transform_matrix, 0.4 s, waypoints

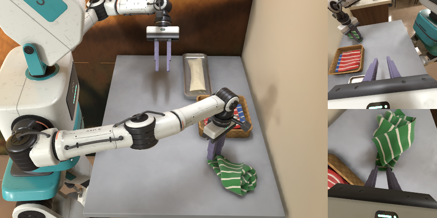R 617 -114 15, -5 -4 -100, -78 -62 7, 31. L 461 211 179, -8 -70 -70, -99 11 0, 33. Base. Camera 357 -829 938, 8 72 -68, 99 -10 0
right matrix: 0.619 -0.784 -0.053 0.617 -0.786 -0.617 -0.045 -0.114 0.003 0.069 -0.998 0.015; gripper: 0.031
left matrix: -0.080 -0.994 -0.078 0.461 -0.700 0.111 -0.705 0.211 0.709 -0.001 -0.705 0.179; gripper: 0.033
base: 0.000 0.000 0.000

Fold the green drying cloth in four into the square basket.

right matrix: 0.611 -0.791 -0.029 0.616 -0.791 -0.611 -0.025 -0.115 0.002 0.038 -0.999 0.013
left matrix: -0.079 -0.994 -0.078 0.461 -0.701 0.111 -0.705 0.211 0.709 -0.001 -0.705 0.178
